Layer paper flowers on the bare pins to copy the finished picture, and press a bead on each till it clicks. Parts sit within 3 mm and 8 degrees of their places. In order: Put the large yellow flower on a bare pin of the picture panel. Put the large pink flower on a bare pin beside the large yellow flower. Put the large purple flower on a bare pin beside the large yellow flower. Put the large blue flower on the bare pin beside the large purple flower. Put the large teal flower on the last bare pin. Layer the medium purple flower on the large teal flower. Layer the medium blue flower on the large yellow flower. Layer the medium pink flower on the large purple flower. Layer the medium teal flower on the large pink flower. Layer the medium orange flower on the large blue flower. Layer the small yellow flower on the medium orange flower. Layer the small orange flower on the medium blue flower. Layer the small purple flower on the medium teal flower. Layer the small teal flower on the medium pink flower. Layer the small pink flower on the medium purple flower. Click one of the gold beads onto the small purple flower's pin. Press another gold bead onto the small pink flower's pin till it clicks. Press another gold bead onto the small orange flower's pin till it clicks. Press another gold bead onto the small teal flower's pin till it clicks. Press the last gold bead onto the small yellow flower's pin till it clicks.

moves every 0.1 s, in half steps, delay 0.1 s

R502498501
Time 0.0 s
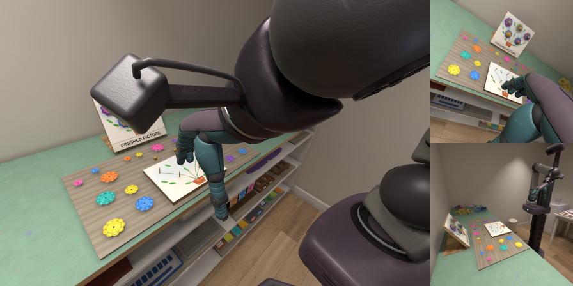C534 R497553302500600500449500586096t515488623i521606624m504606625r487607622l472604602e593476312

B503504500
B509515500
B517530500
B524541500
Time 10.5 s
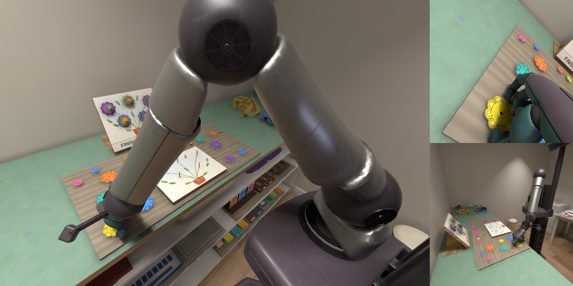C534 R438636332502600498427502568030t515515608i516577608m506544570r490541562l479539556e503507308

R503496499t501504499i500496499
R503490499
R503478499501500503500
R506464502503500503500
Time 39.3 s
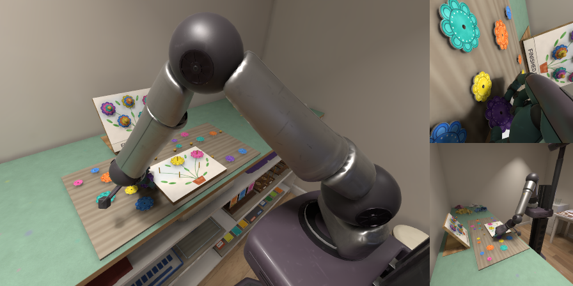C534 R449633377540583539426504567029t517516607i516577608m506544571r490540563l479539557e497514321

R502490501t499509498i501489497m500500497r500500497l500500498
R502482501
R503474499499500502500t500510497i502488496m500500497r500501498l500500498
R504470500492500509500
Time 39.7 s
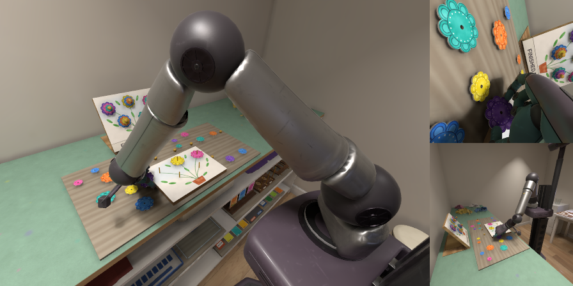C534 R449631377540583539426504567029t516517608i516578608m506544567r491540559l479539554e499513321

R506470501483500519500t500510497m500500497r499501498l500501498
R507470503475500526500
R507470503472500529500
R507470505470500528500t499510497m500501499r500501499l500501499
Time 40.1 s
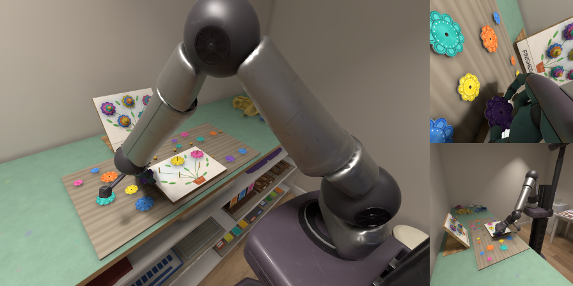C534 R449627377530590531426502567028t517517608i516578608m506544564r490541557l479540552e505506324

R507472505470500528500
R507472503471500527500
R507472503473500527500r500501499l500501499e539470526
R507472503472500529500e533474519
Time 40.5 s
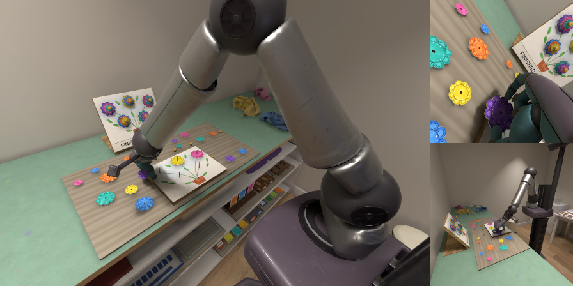C534 R449623377517597516425502566029t517517608i516578608m506545563r490542557l478541552e510501328

R507476505473500527500
R507484503480500520500
hold
hold
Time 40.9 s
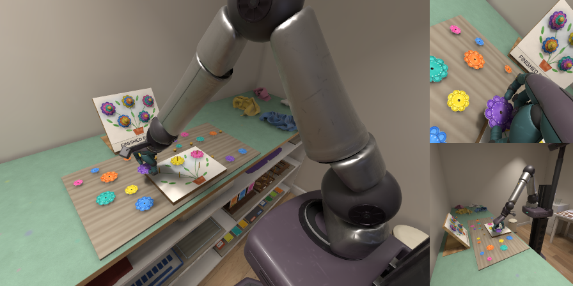C534 R449619378500600500425500566029t517517608i516578608m506545563r490542556l478542551e515497329

hold
R504498502
hold
hold
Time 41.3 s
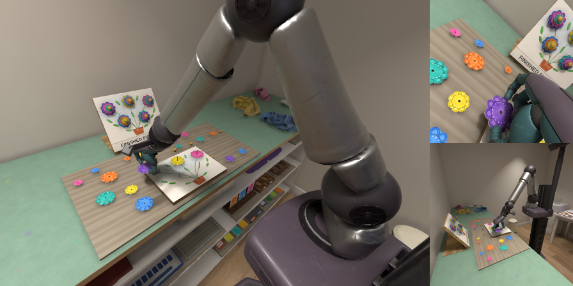C534 R449619377500600500425500566029t517517608i516578608m506545563r490542556l478542551e515497328

R503494499
R503490499t498510497r500501500
R503484499
R504482500500498500500
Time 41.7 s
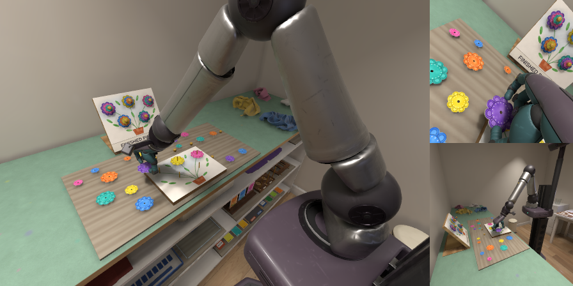C534 R449618378500600500425500566029t517517608i516578608m506545563r490543556l478542551e517496331

R509482504500492500500
R513486510500486500500
R522492520500474500500
R529498528500466500500
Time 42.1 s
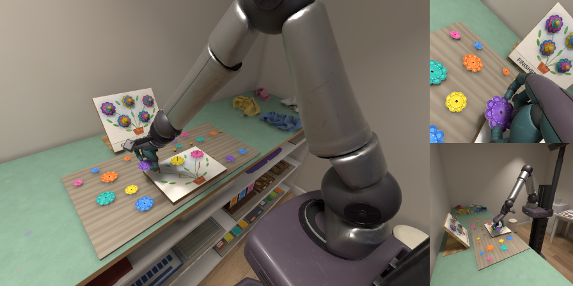C534 R450615379500600500422500562029t516517608i516578608m506545563r490543556l478542551e522494338

R533500534500460500500
R533500534500460500500
R528500530499466502500
R523504523499474502500
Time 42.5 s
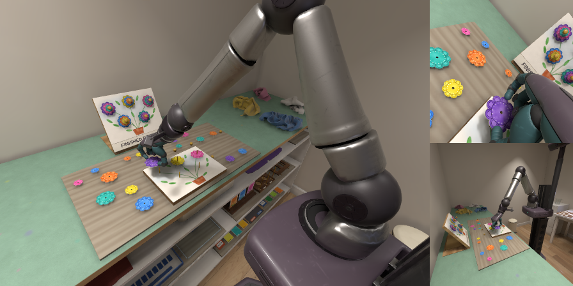C534 R455616384501600500410501543029t516517608i516578608m506545563r490543556l478542551e538498360

R514512513499484502500
R507522505
R504522502
R503516499
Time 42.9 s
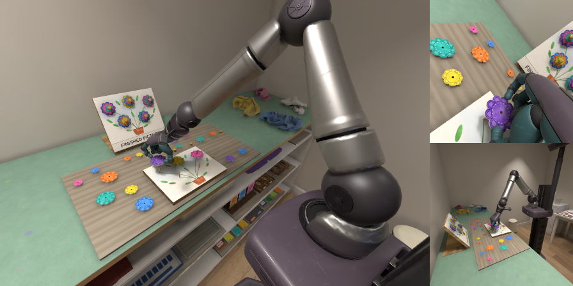C534 R457618387500600500406500534029t516517608i516578608m506545563r490543556l478542551e542501367

hold
R503502499
hold
hold
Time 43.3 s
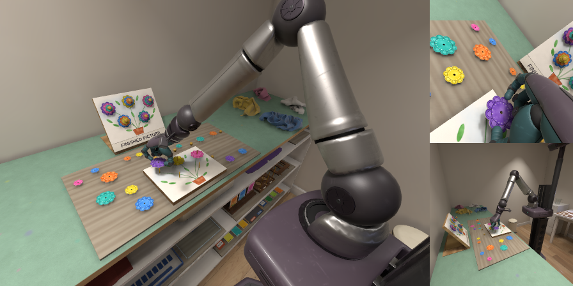C534 R457620387500600500406500534029t516517608i516578608m506545563r490543556l478542551e540501366

hold
R503510497
R503518497
R503520497
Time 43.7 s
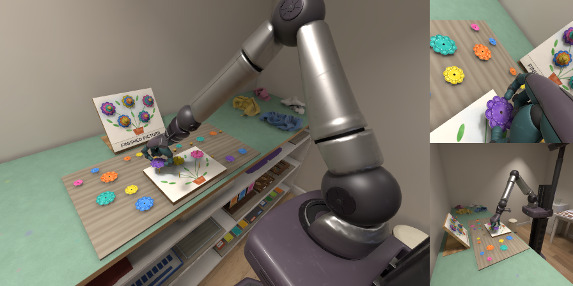C534 R457621387500600500406500534029t516517608i516578608m506545563r490543556l478542551e537501363

R503514499e471502481
R504510500
R504510500
R503514499
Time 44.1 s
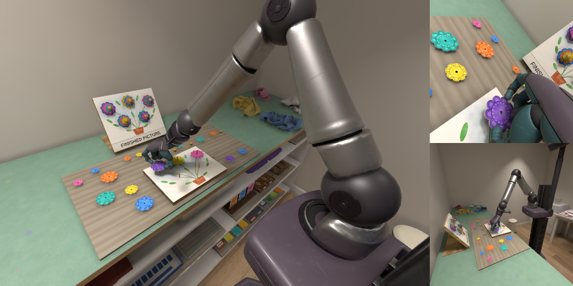C534 R457624387500600500406500534029t516517608i516578608m506545563r490543556l478542551e532501360

R501518498
R503522499
R503522499
R503520499
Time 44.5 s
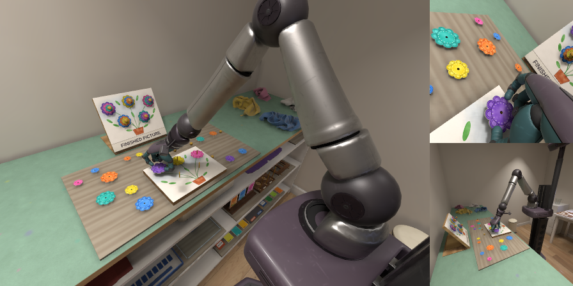C534 R457627386500600500406500534029t516517608i516578608m506545563r490543556l478542551e526502357

R503518499
R503514499
R503508499
hold
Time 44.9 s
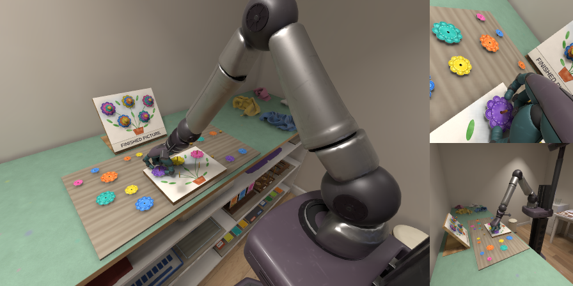C534 R457631386500600500406500534029t516517608i516578608m506545563r490543556l478542551e523504355

hold
hold
R503496499t499505499i501493498
R503492499t500500499i500499500
R503480499t500498501i500502504
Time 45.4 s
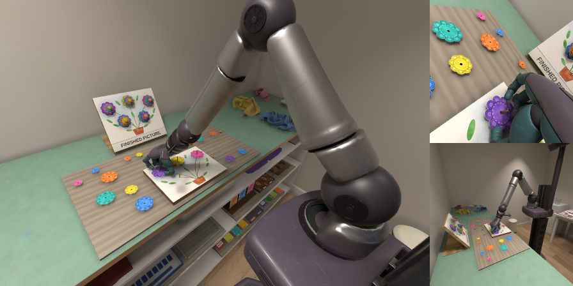C534 R457630386500600500406500534029t515517608i516578608m506545563r490543556l478542551e523503355

R503468497t499496503i499504507
R501462487t499492508i499506508m500499503r500499502l500499501
R499466471t499494507i499503504m500500506r500500504l501498505
R493478445t500497504i500501501m500500506r500499504l500499503
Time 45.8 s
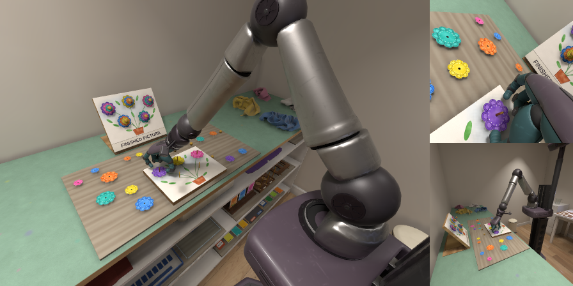C534 R457625385500600500406500534039t515510614i515584616m506544566r490542558l478541552e528500356

R491490420500502500500m500500506r500497504l501499506
R487496400m500499505r500498504
R488498392500504500500m500499504r500499505l501499504
R488498392
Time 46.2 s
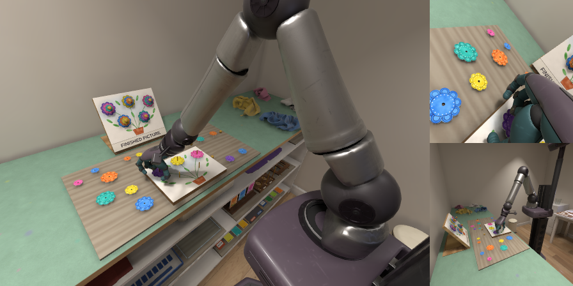C534 R455624369500600500406500535038t515510615i515583616m506543573r490540563l479540558e520496338

R490498402500504500500
R492500422r500500501l500500501
R494506447
R499510471
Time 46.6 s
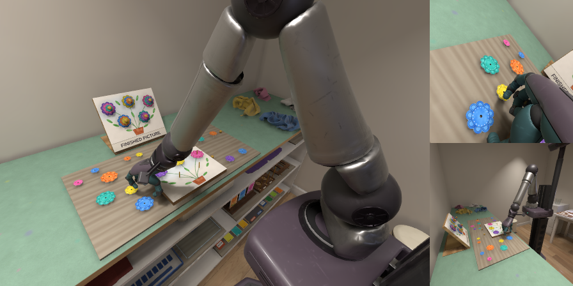C534 R453624355500600500407500537038t515510615i515583616m506543574r490540566l479539560e515496322

R501512487
R502508496
R503506499
hold
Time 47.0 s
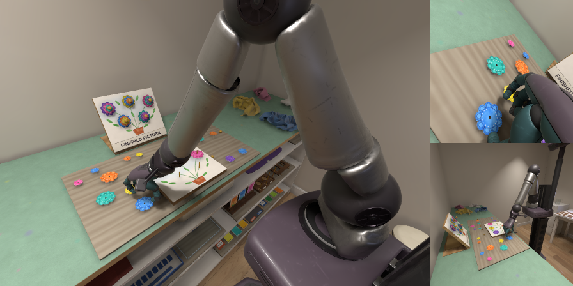C534 R453626354500600500407500537038t515510615i515583616m506543574r490540566l479539560e513497320

hold
hold
R503510499499500497500t500498503i500503503
R501522498
R500532500499500497500t500499502
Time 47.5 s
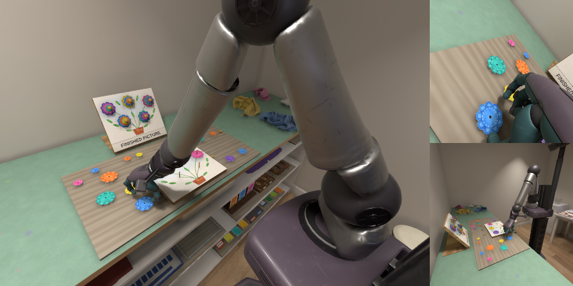C534 R453627353500600500407500537039t515509616i515584617m506543574r490540566l479539560e513497320

R500534500
R503526499
R503516499500500500500
hold
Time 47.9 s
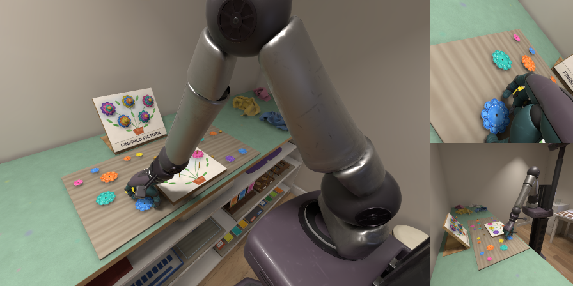C534 R453633353502600499407502537041t515508618i515586619m506543574r490540566l479539560e508501320

hold
hold
R503504499t500502497i500495493
R503510499t500505492
R503512499i500495492
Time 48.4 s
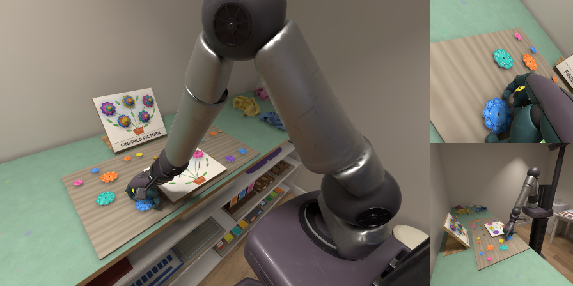C534 R453634353502600499407502537038t515510616i515582615m506543574r490540566l479539560e507503320

R503510499t501504493i501496494
R503506499t501504495i501496496e491508492
Rt501504497i501496498e492506492
Rt501505499i501495500
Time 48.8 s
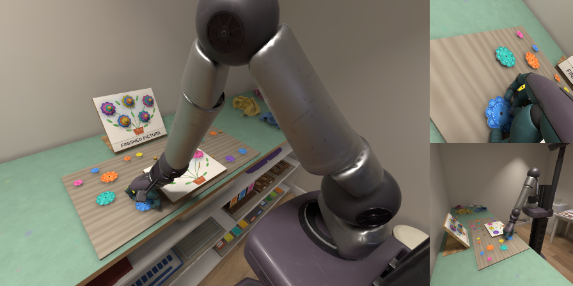C534 R453636353502600499407502537030t516515608i516578608m506543574r490540566l479539560e506504320

R503500499t500503500i500496499l500500499
Rt500504500i501495499m500500498r500500498l500500498
Rt500505499i501494498m500500497r500500497l500500497
Rt500506499m500500497
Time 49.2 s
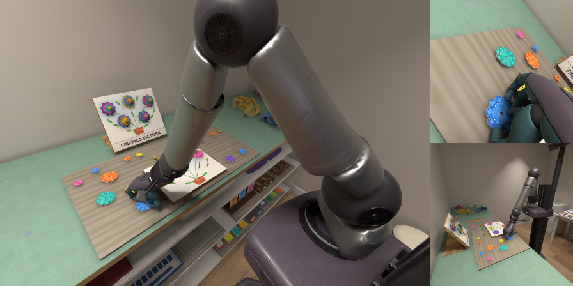C534 R453636353502600499407502537029t516516608i516577608m506543573r490540565l479539558e505504319

Rt500507499i501493498m500500497r500500497l501501498
R503496499i501492498m500500497r500500497l501501498
R503490499t500508498m500500497l501501498
R504478500501500503500t500509498i501491497m500500497r500500497l500500498
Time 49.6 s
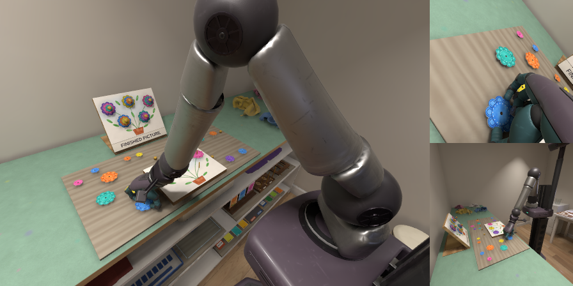C534 R453636353502600499407502537029t516516608i516577608m506543569r490540561l479540556e505504319

R506464502502502505500
R512444512502506505500t500510498i501490497m500500497r500501498l500500498
R524430526501512503500
R542424549500522500500m500501498r499501498l500501498
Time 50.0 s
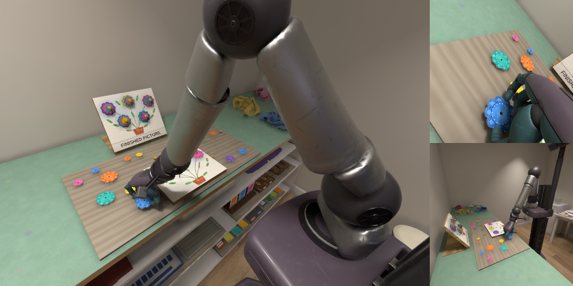C534 R453629354500600500408500539029t516516608i516577608m506543565r491541559l479540553e512498319

R559430569500530500500
R571450583500536500500
R576472590500540500500m500501499r500501499l500501499
R576490590500540500500
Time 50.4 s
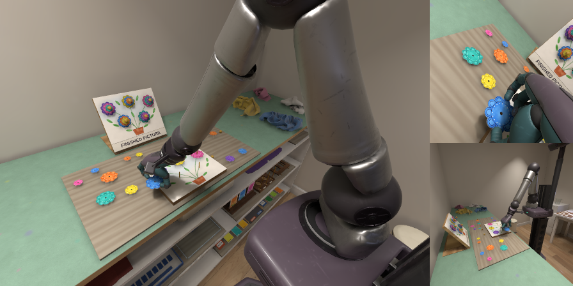C534 R462619364499600500415499552029t516516608i516577608m506544564r490541557l478541552e520492322

R572496586500538500500
R559500569500532500500
R542504549500522500500
R524510526501512498500
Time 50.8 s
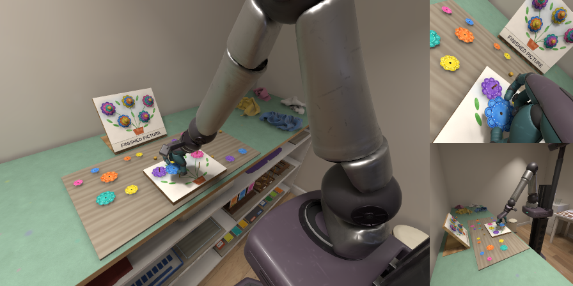C534 R475618380499600500430500571030t516516608i516577608m506545563r490542556l478542551e522491325

R512512512
R506510502
hold
hold
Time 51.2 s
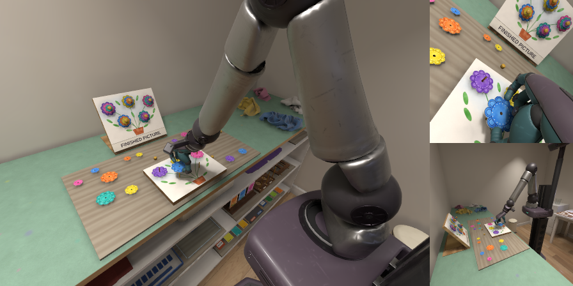C534 R476620383500600500433500574030t516516608i516577608m506545563r490542556l478542551e520492325

hold
R501510498497500503500
R501520498494500504500e487512514
R501522498e485514515
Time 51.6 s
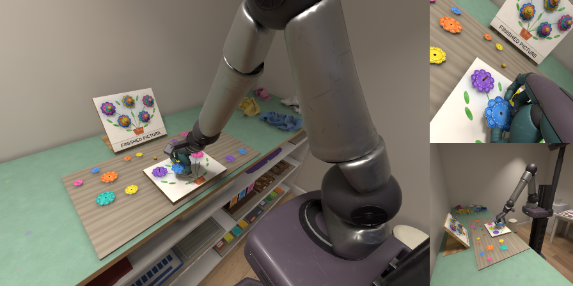C534 R476621382499600499432501574030t516516608i516577608m506545563r490542556l478542551e519493327

R503516499e484512506
R503512499e488510503
R504510500
R504514500
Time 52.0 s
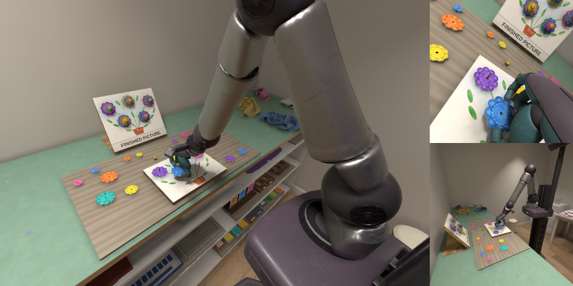C534 R476624382499600497432501574030t516516608i516577608m506545563r490542556l478542551e517495328

R502516501
R502520501
R502520501
R503522499
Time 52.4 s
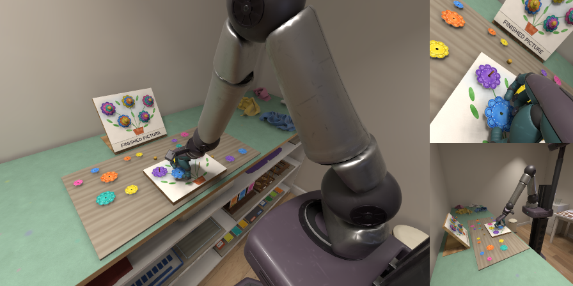C534 R476627383499600497432501574030t516516608i516577608m506545563r490542556l478542551e515497328

R503520499
R503514499
R503508499
hold
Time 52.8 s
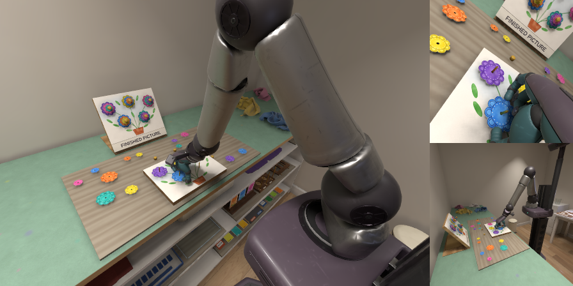C534 R476631383499600497433501574030t516516608i516577608m506545563r490542556l478542551e511500328

hold
hold
R503496499t500508498i501492498r500501500
R503492499t500503499i500497499
R503474499503500499500t500499501i500501500r500499500
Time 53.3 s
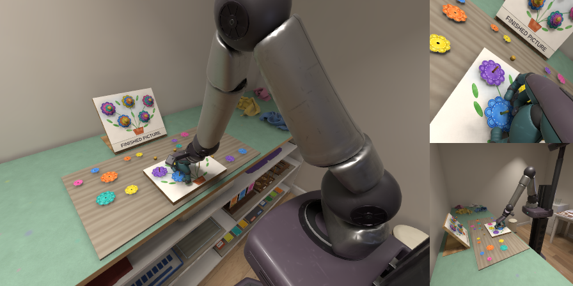C534 R476631383499600497432501574030t516516608i516577608m506545563r490543556l478542551e511500328

R500456496505500498500t499497504i499503503r500499500
R487446490t499495508i499505506
R470452483t499497504i499506507m500499504r500499502l500499501
R440470472t500497503m500499507r500499506l501498505
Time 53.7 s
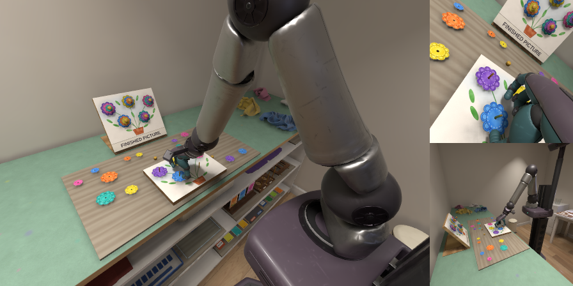C534 R474623381500600500432500574037t515512614i515582613m506545564r490541557l478542551e516495324

R416486461m500498507l500499503
R397496451m500500506l501498505
R392498449m500500504r500500502l500499504
R390498448r500500502
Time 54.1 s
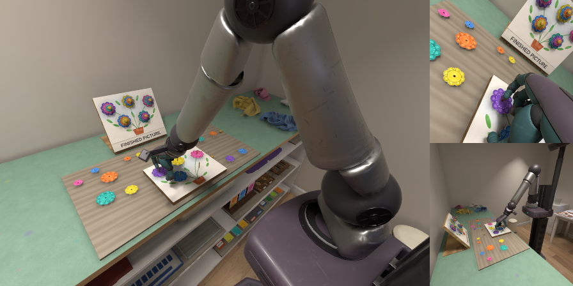C534 R460621375500600500433500574038t515510615i515584615m506543572r490541562l479540556e513497319

R390498448m500500502r500500502l500500502
R389498445500498500500r500500502
R389496445r500500502
R392496447
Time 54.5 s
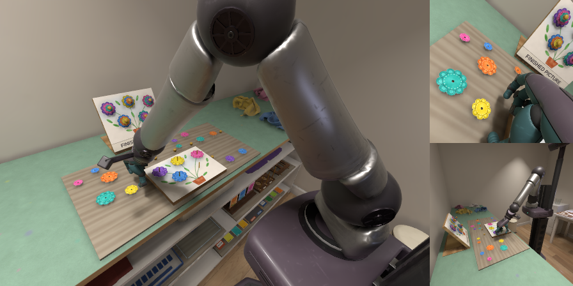C534 R438621365500600500432501573038t515510615i515584615m506544574r490541565l478539559e505504310

R399498452e466540479
R419504460e470538485
R442510473e474534491
R468518484e477530492
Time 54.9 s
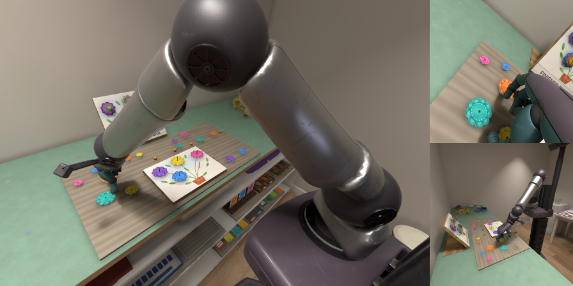C534 R422622358501600500432501573038t515510615i515584615m506544574r490541566l478539559e500510307

R486524492e483524495
R499522497
R503514499
hold
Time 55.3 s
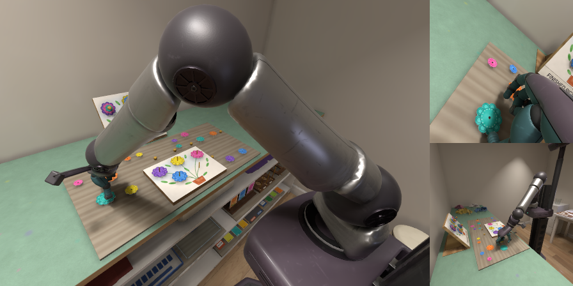C534 R420626357500600500432500573038t515510615i515584615m506544574r490541566l478539559e498513307

hold
hold
R504512502498500499500t500498502i500502503
R504524502
R504534502499500497500t500498502
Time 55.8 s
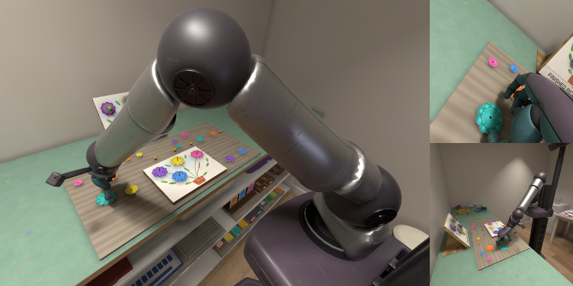C534 R421627357500600499432501573040t515509616i515585617m506544574r490541566l478539559e497515307

R502532501
R503524499
R503514499
R503506499
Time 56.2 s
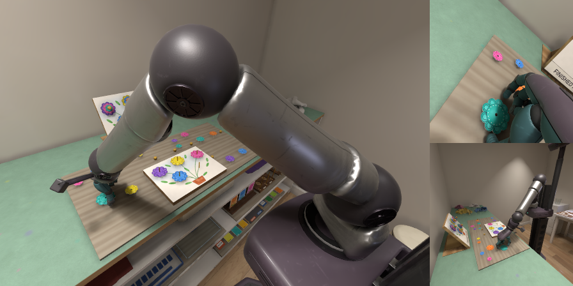C534 R421633357502600499432502573042t515508618i515586618m506544574r490541566l478539559e495518307

hold
hold
hold
R503504499t500503497i501495494
R503510499t500505492i501495492
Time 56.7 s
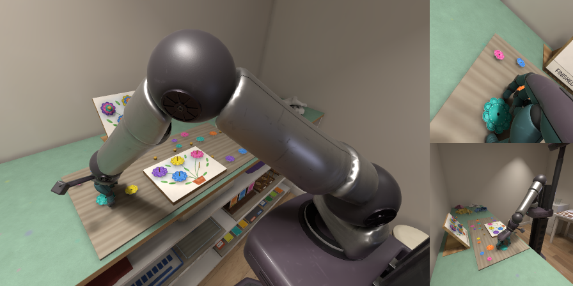C534 R421634357501600499432502573042t515508617i515586618m506544574r490541566l478539559e494518307

R503512499t500505492i500495492
R502510501t500504493i500496494
Rt501505496i501495497
R503502499t501505498i501495499
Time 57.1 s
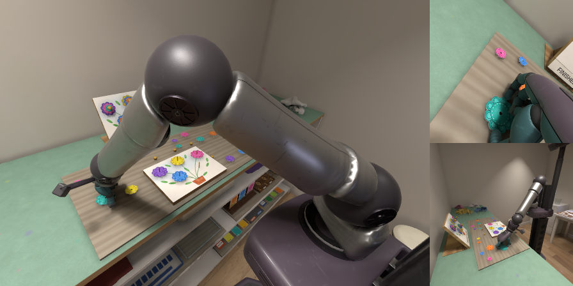C534 R421636357502600499432502573032t515514609i516579609m506544574r490541566l478539559e494520307

Rt500502500i500499500
Rt500504500i500497500m500500498r500500499l501500499
Ri500497499m500500497r500500497l501500498
Rt501504499i501496499m500500497
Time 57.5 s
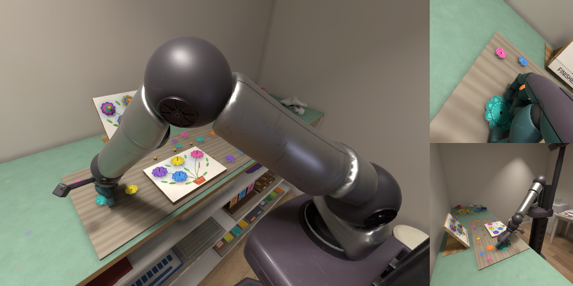C534 R420636357501600499432502573029t516516608i516577608m506544573r490541565l479539559e493520307

Rm500500497r500500497l500500498
hold
R503496499
R503490499
R503478499499500502500
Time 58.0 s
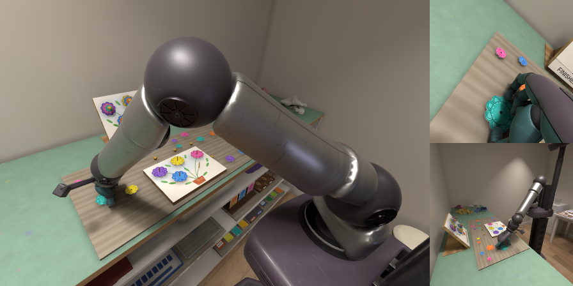C534 R421636357501600499432502573029t516516608i516577608m506544570r490540562l479539556e494520307

R506462501503500503500
R518442508
R536426518502502501500
R564422534500506500500
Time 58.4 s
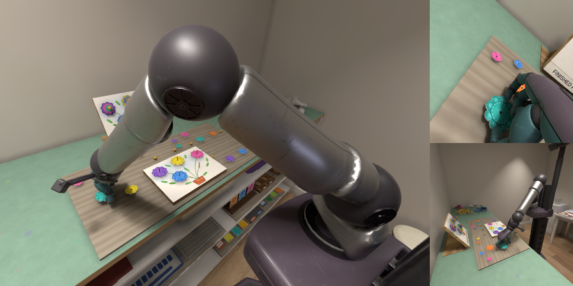C534 R421631357500600500432500573029t516516608i516577608m506544570r490540562l479539556e496516306

R586430548500508500500
R602452555500510500500
R608472558500510500500
R612490559500512500500
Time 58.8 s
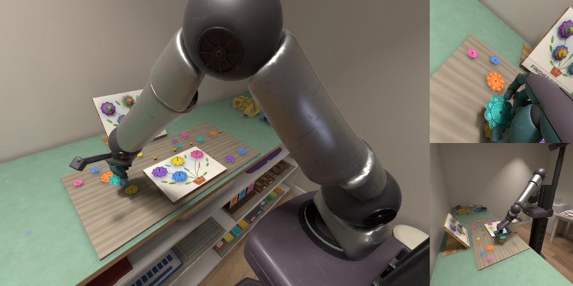C534 R436618366500600500435500576029t516516608i516577608m506544570r490540562l479539556e507502310

R611496561500512500500
R613498562500512500500
R613498562500510500500
R613498562500510500500
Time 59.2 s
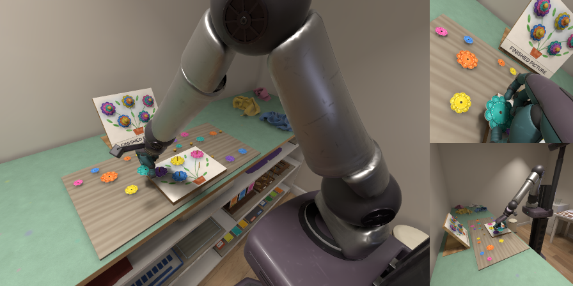C534 R453617375500600500440500580029t516516608i516577608m506544570r490540562l479539556e511498313

R613498562500510500500
R611500561500512500500
R612500559500512500500
R610498559501510498500
